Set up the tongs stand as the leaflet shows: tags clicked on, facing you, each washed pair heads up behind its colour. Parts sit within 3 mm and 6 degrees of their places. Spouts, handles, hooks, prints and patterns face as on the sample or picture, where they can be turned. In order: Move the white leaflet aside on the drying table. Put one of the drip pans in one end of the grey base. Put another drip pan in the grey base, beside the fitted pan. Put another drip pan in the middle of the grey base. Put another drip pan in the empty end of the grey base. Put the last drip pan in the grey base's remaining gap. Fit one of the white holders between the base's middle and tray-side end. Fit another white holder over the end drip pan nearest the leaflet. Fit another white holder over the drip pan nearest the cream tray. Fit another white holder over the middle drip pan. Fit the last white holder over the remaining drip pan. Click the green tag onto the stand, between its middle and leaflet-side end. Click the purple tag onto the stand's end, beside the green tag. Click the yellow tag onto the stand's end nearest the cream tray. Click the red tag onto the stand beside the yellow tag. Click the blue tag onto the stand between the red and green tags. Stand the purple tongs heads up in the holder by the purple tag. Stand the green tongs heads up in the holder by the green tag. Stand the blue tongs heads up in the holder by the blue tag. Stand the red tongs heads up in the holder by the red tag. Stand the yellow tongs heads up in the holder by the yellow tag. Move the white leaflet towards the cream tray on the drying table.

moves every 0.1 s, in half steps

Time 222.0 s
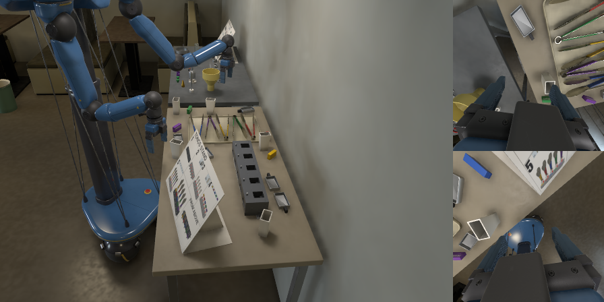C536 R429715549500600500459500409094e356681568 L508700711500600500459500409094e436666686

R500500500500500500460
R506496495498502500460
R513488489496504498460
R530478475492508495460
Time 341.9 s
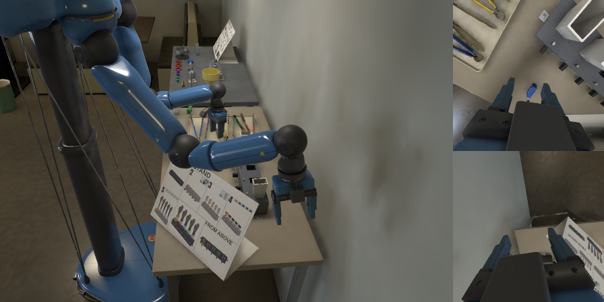C536 R550660392519598490402517489079e475636433 L496714576500600500555500416057e417666573

B498486500
B499493500
hold
hold
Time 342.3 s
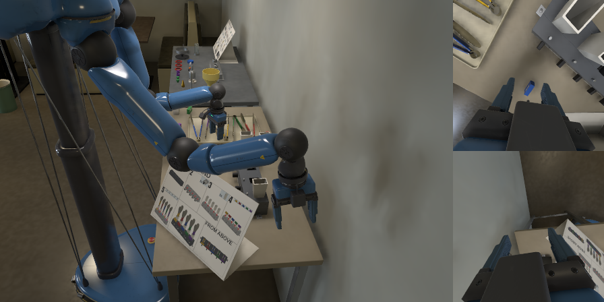C536 R550660390519598490402517489079e474636429 L495714573500600500555500416057e416666569

hold
hold
hold
L493498509500498500500
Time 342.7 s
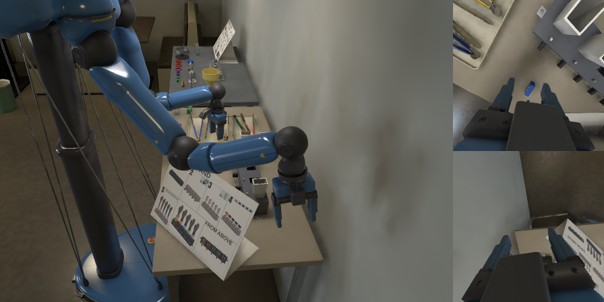C536 R550660390519598490402517489079e474636430 L495714574500600500555500416057e416666569

L485500524500496500500
L472502549500492502500
L461502572500488502500
L453502587500484502500
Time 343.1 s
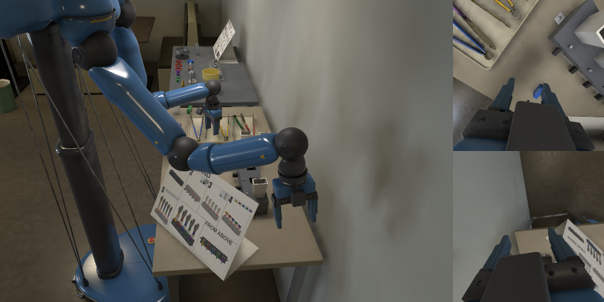C536 R550660390519598490402517489079e474636429 L489714586499600500561500421057e413666570

L449502593500480502500
L447502592500478502500
L449500592502478500500
L449502592502476502500
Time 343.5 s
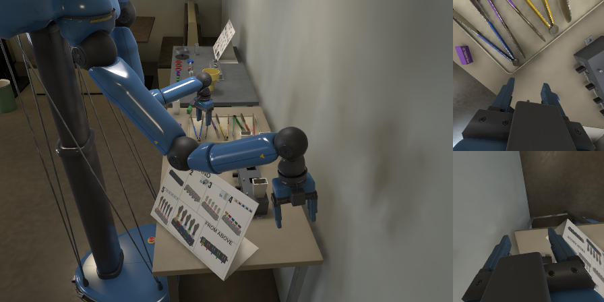C536 R550660390519598490402517489079e474636430 L477715607499600499573500432057e408666571

L448504594502474502500
L448504596502474502500
L448504596500474502500
L450504597500474500500
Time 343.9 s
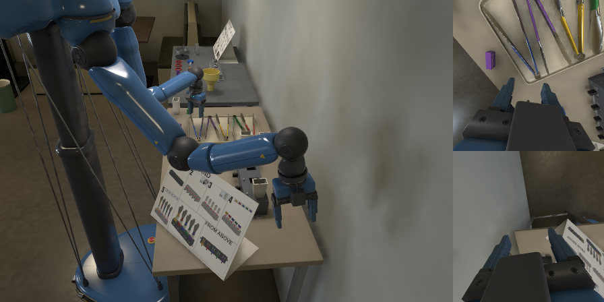C536 R550660390519598490402517489079e474636429 L466715628498600498585500448057e409666574

L450504595502474500500
L450502595502476500500
L450502597502476500500
L450504597502476500500
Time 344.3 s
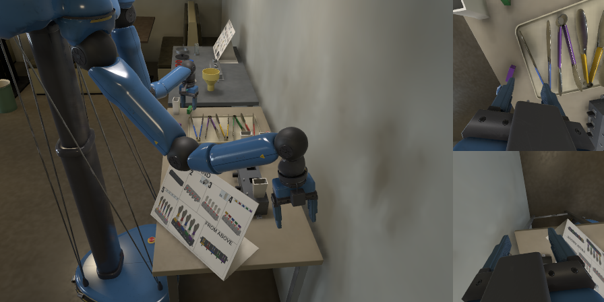C536 R550660390519598490402517489079e474636430 L455716649499600498594500465057e412665582

L450504595502476500500
L450504595502478500500
L450504597502480500500
L450504597502482500500
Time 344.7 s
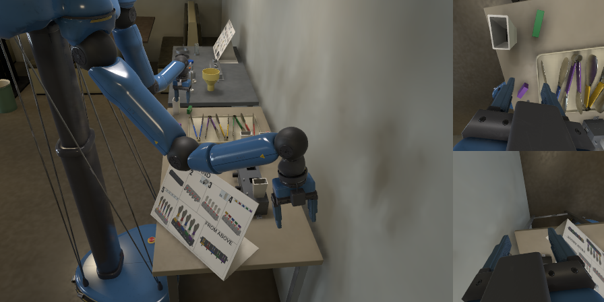C536 R550660390519598490402517489079e474636430 L443718670500600498598500481057e414662595

L451504593502482500500
L453504587502484500500
L458506580502488500500
L469510559502492500500
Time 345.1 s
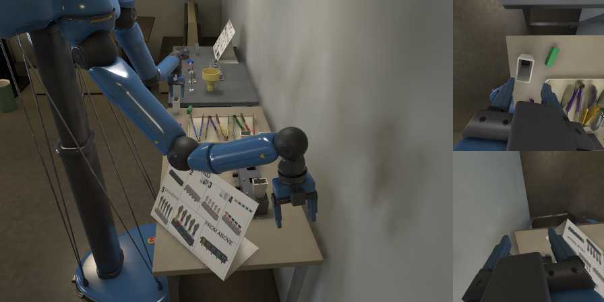C536 R550660390519598490402517489079e474636430 L433719689500600499600500492057e414655611

L479514538502496500500
L490514517
L498510504
hold
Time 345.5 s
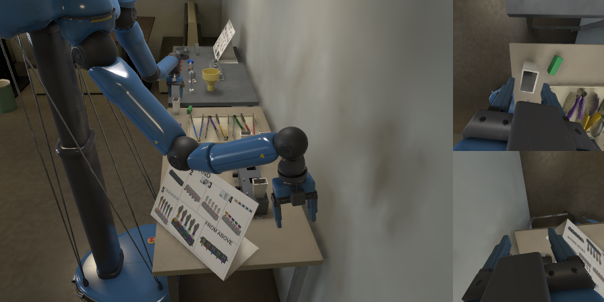C536 R550660390519598490402517489079e474636430 L431722692500600499600500493057e414652616

L500502500
hold
L500500500
hold
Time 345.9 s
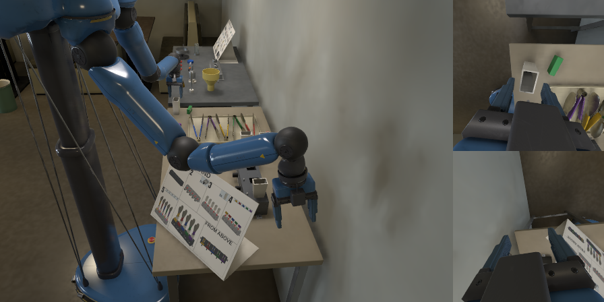C536 R550660390519598490402517489079e474636430 L432722692500600500600500493057e414652616

hold
L500506500
L500514500
L500524500
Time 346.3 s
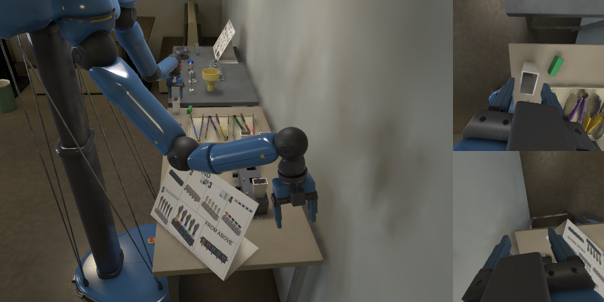C536 R550660390519598490402517489079e474636430 L432725692500600500600500493057e414652616

L500532500500498498500
L500530500
L500524500
L500516500
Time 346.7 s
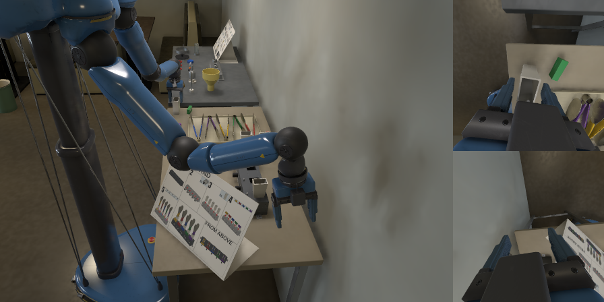C536 R550660390519598490402517489079e474636430 L432731692501600499600499494057e414651617

L500508500
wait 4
L500500500500500500460
L500500500500500500460
L500500500500500500460
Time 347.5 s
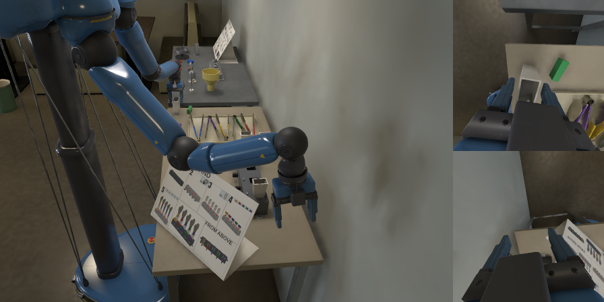C536 R550660390519598490402517489079e474636430 L432732692501600500600499494057e414651618

hold
L498500500500500500460
L498500500500500500490
L500494500500500500490
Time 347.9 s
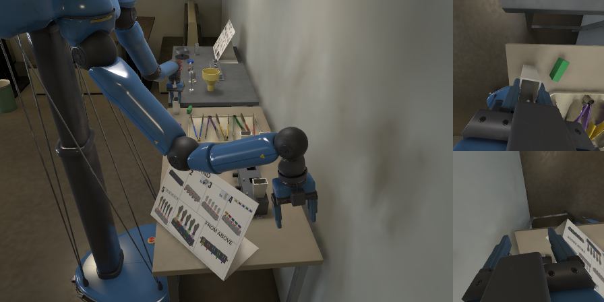C536 R550660390519598490402517489079e474636430 L432732692501600500600499494035e414651618

L500484500500500500490
L505468495502502500500
L512452485502504498500
L528444467503508494500
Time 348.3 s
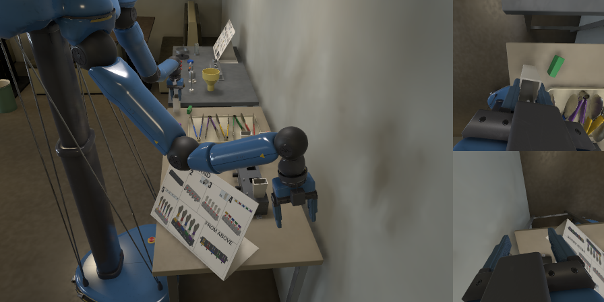C536 R550660390519598489402517489079e474636430 L433725691501600501600499492035e414654614

L547444445503514490500
L555450428503518488500
L560456423505518489500
L562464421505518491500
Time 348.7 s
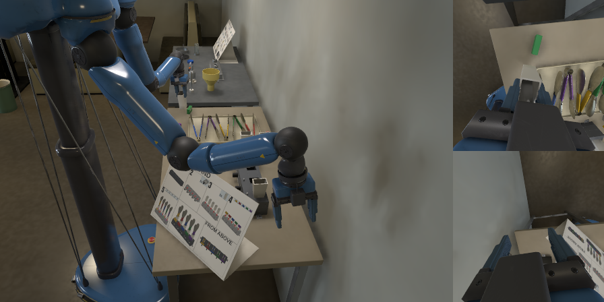C536 R550660390519598490402517489079e474636430 L444713677509599504598492480035e413661599

L562468419505520491500
L560470419505520491500
L560472419505520491500
L560472417505520493500
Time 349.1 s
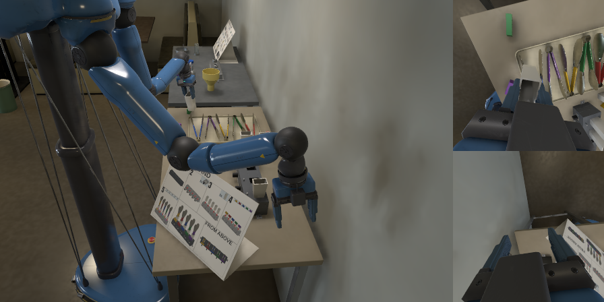C536 R550660390519598490402517489079e474636430 L458707659517598507593487465035e412665585

L558474416507520495500
L558476416507522495500
L558476416505522495500
L559476414504520497500
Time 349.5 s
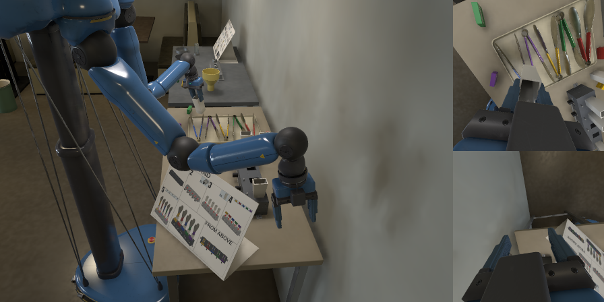C536 R550660390519598490402517489079e474636430 L471701640521597509585486450035e409666576

L558478416506520497500
L559478414506522497500
L557478414504522498500
L557480414504520500500
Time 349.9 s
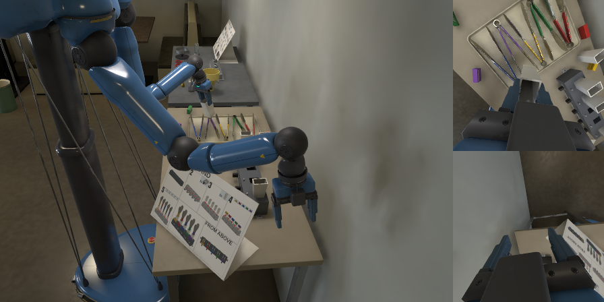C536 R550660390519598490402517489079e474636430 L484696621524596510576488436035e408666572

L557482414504520500500
L557482412504522500500
L557482414504522500500
L557482412504522502500
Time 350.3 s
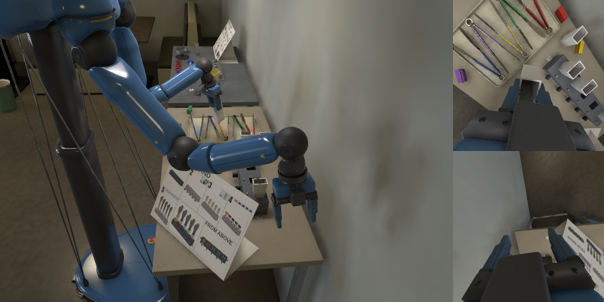C536 R550660390519598490402517489079e474636430 L496692602525596510565491424035e412666571

L555484412503522504500
L555486412503522504500
L555488412503522506500
L555490412501524506500
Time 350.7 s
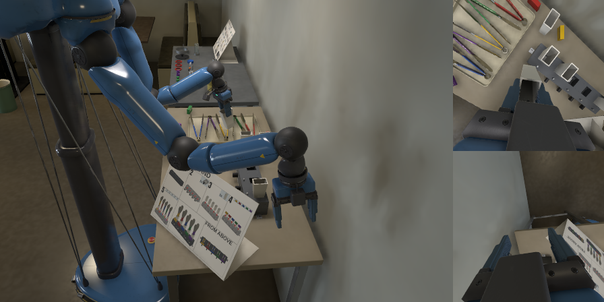C536 R550660390519598489402517489079e474636430 L509689582522597510552497414035e423664570

L555492412501524508500
L553496412501522508500
L553498412499524510500
L553504412499524512500
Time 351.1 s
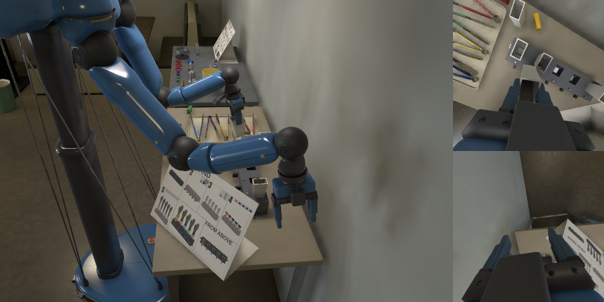C536 R550660390519598490402517489079e474636430 L521688562517598507535501406035e437660565

L553510412499524512500
L551524413496524514500
L548538419494524515500
L538552434494520515500
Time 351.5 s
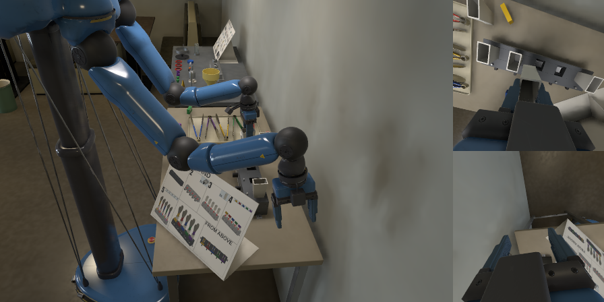C536 R550660390519598490402517489079e474636430 L532694543506600503517502402035e452652558

L528566455495514511500
L515566476495508507500
L505556491498504502500
L500540498
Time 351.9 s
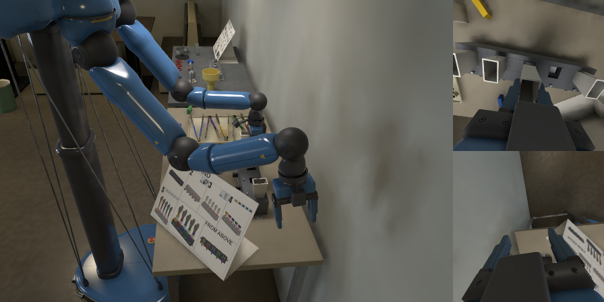C536 R550660390519598490402517489079e474636430 L536707536500600500510500400035e459646555

L500522502
L500510502
hold
hold
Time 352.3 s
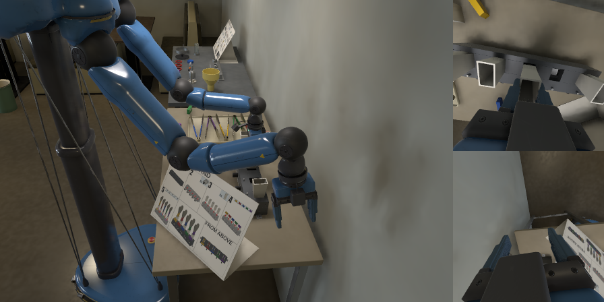C536 R550660390519598490402517489079e474636430 L536711536500600500510500400035e459646555

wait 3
L498498502
hold
L500498502
hold
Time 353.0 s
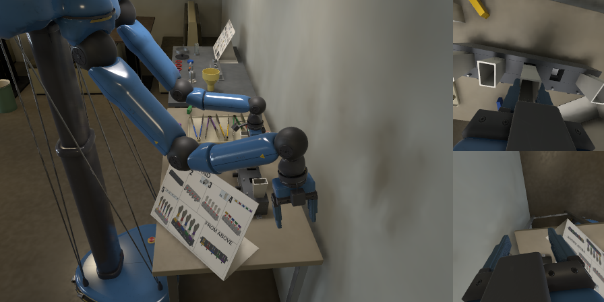C536 R550660390519598490402517489079e474636430 L536710536500600500510500400035e458646555

hold
L502502500500500502500
L504506500
L502508500
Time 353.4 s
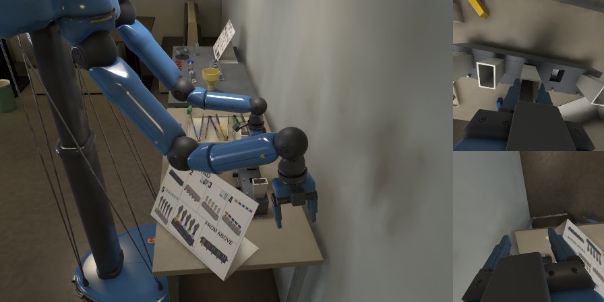C536 R550660390519598490402517489079e474636430 L537711536499600500510500400035e460645555

L500510500
L498512500
L498512500
L498516500
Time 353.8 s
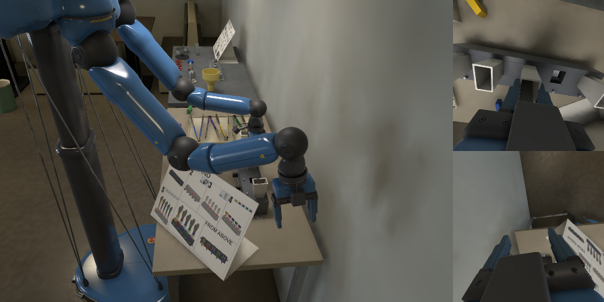C536 R550660390519598490402517489079e474636430 L537714536499600500510500400035e460645555

L498522500
L498520500
L498516500
L498512500
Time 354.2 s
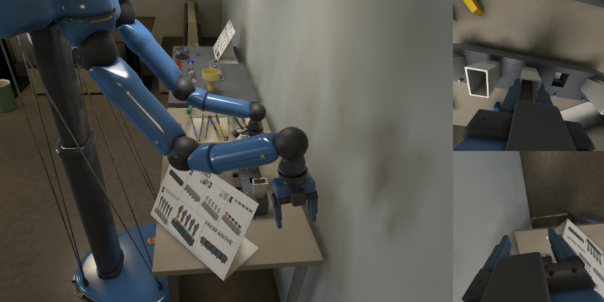C536 R550660390519598490402517489079e474636430 L537719536500600500510500400035e460645554

L498510500
hold
hold
hold
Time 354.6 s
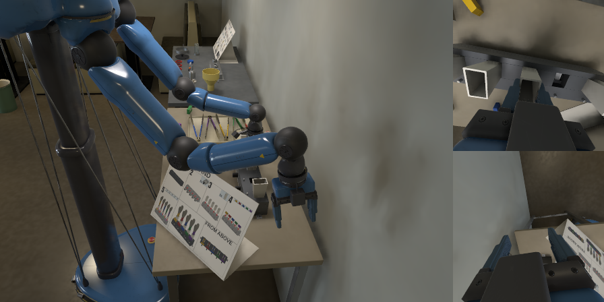C536 R550660390519598490402518489079e474636430 L537719536500600500510500400035e461645554

L498504500498500502522
hold
L498502500500500500500
hold
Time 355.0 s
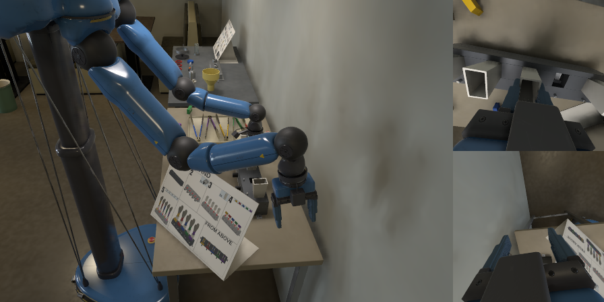C536 R550660390519598490402517489079e474636430 L536719536500600499510499400041e460645554

hold
L500500500
L500498502
L500488502
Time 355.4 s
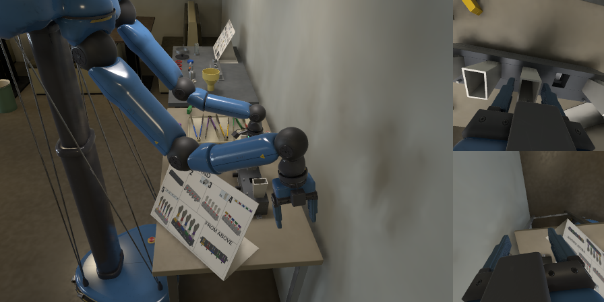C536 R550660390519598490402517489079e474636429 L537719536499600499510499400057e460645554

L500476502
L505458511500498496500
L511446524501498492500
L522448553502496486500
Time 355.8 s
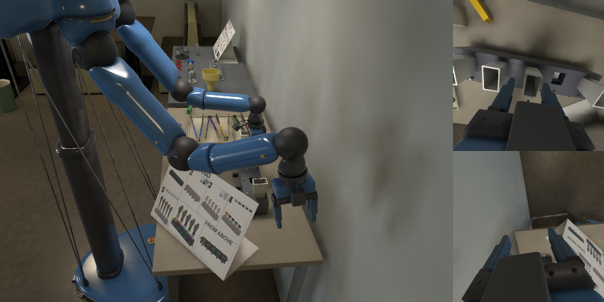C536 R550660390519598490402517489079e474636430 L539709540504600500511499401057e458647556

L530456582502496480500
L533466597502496482500
L534472599502496484500
L535474597503498488500
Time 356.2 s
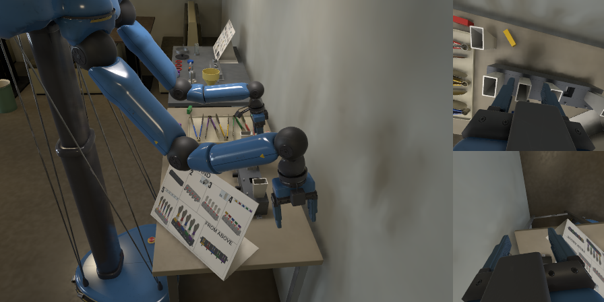C536 R550660390519598490402517489079e474636429 L546702561517598501514499401057e456649564

L531476592503498490500
L527478576503498492500
L521484559
L513488540502500498500
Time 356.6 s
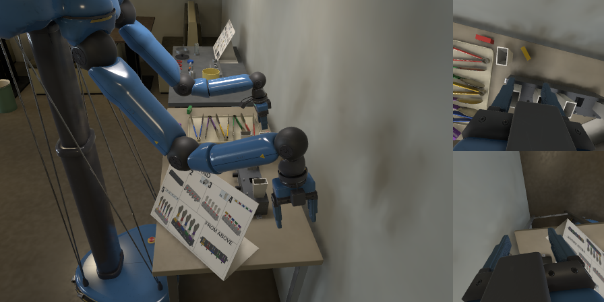C536 R550660390519598490402517489079e474636430 L552698577521598503515500401057e459647570

L507492525
L503496512
hold
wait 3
L500500498
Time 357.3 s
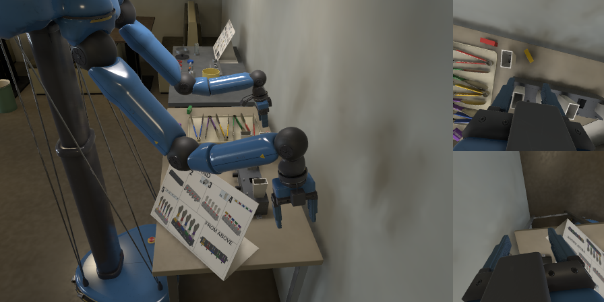C536 R550660390519598490402517489079e474636430 L552697579522598504515500401057e460646572

hold
hold
hold
R500502500 L500502500
R500512500e500514500 L500512500e498516500
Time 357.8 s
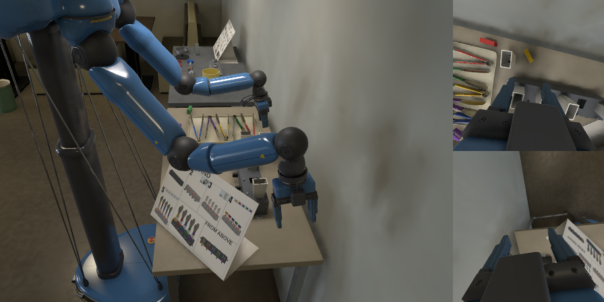C536 R550660390519598490402517489079e474636430 L552698579522598504515501401057e460646572

R500528500e500530500 L498528500e498532500
R500540500e500540500 L498540500e498542500
R500548500e498544502 L502550500e498542500
R500552500e496546502 L500552500e498542500
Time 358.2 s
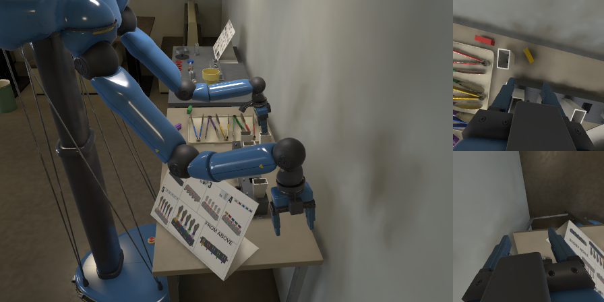C536 R550669390519598490402517489079e474644430 L552707579522598504515500401057e460654572

R500544500e498542502 L500542500e498542500
R498540500e500542500 L500540500e498542500
R498538500e500542500 L500538500e498542500
R500538500e500540500 L498538500e498542500
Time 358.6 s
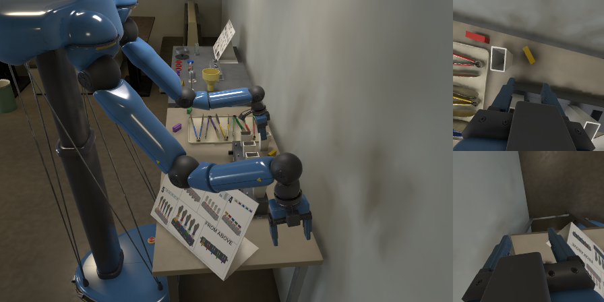C536 R550679390519598490402517489079e474654430 L552716579522598504515500401057e460664572

R500540500e500540500 L500540500e498542500
R500542500e500542500 L500542500e498542500
R500538500e500542500 L500538500e498542500
R500528500e504538498 L500528500e498542500
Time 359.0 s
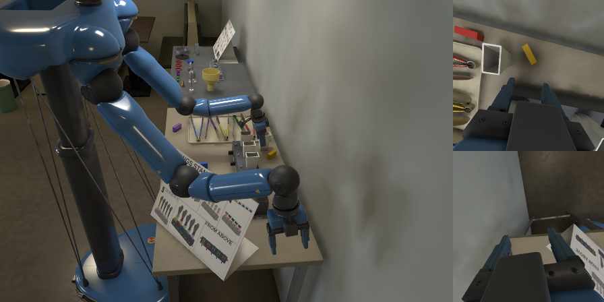C536 R550688390519598490402517489079e474663430 L552726579522598504515500401057e460673572

R498514500e502522498 L500514500e498528500
hold
hold
R498500502
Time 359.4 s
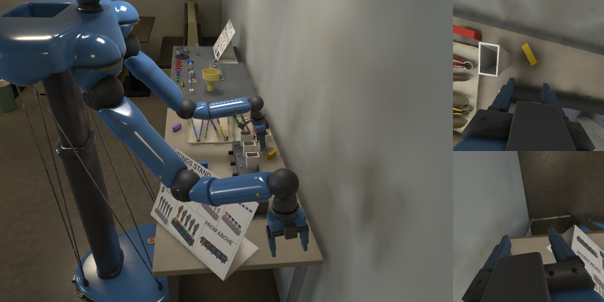C536 R550690390519598490402518489079e474666429 L552727579522598504515500401057e460676572

hold
hold
L501496506500500498500
L502486514
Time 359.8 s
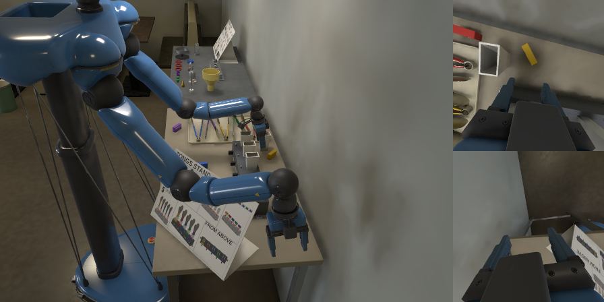C536 R550690390519598490402517489079e474666430 L553727579522597504515501401057e460676572

L508474531500498496500
L518462553501498492500
L524462569501498490500
L527472578502498486500
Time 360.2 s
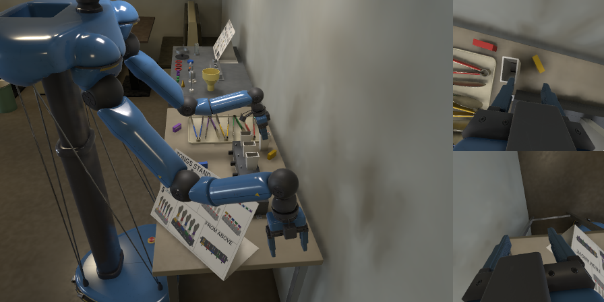C536 R550690390519598490402517489079e474666430 L556720590527596505516500401057e462674576

L522488567501496488500
R500500500 L513506544501498492500
L507514523501498494500
L501512508
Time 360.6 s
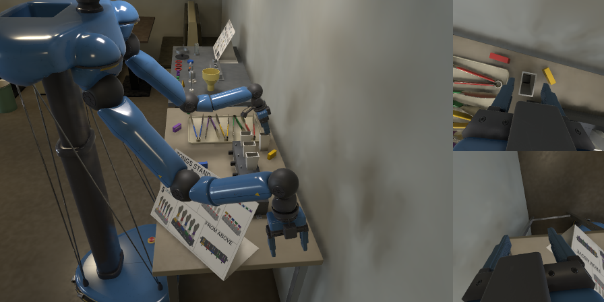C536 R550690390519598490402517489079e474666430 L560720601534594506518500402057e462673581

L500506500500500500500
hold
hold
L498502500
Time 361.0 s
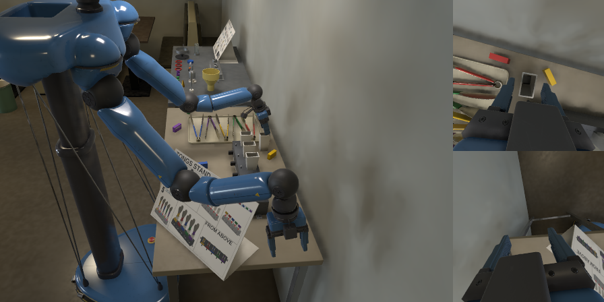C536 R550690390519598490402517489079e474666430 L560721601534594506518500402057e462673581

L498508500
L500514498
L500524498
L500530498500502500500
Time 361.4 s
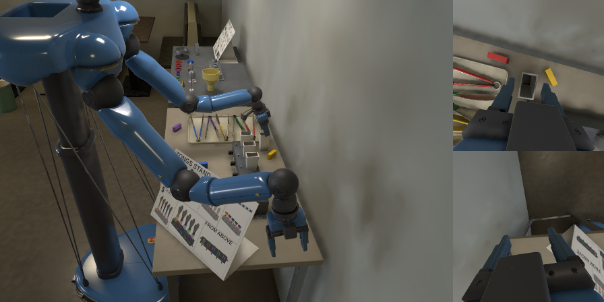C536 R550690390519598490402517489079e474666430 L560724601534594506518500402057e462674581

L498530500
L500524500
L500516500
L500510500
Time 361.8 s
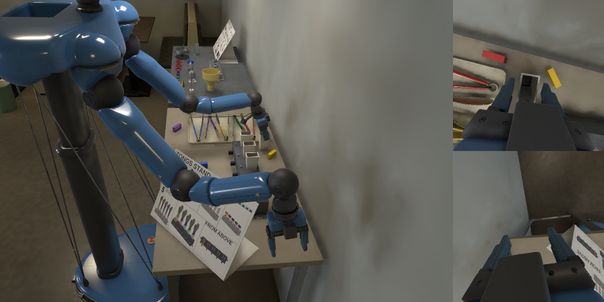C536 R550690390519598490402517489079e474666430 L560730601534594505517499401057e462674581

hold
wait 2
L498500500500500500460
L498500500500500500460
L500498500500500500460
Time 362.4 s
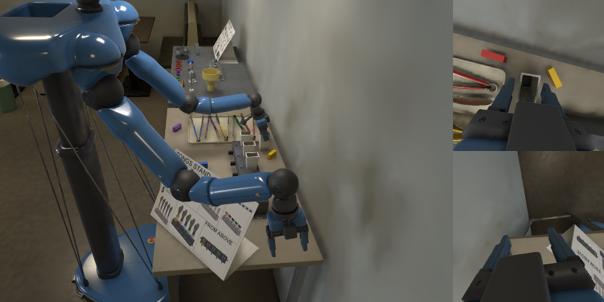C536 R550690390519598490402517489079e474666430 L560731601534594505517500401057e462674581

L500498500
L500500500500500500460
L500500500500500500460
hold
hold
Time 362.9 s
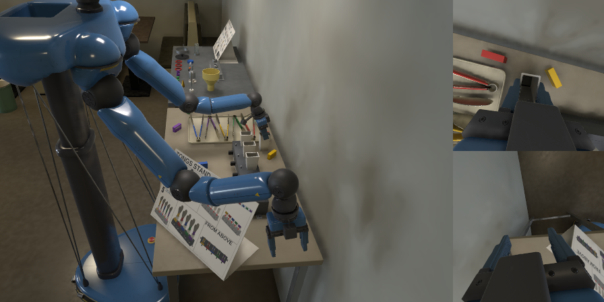C536 R550690390519598490402517489079e474666430 L560730601534594505517499401035e462674581

L500494500
L498484500
L499470492
L499456476
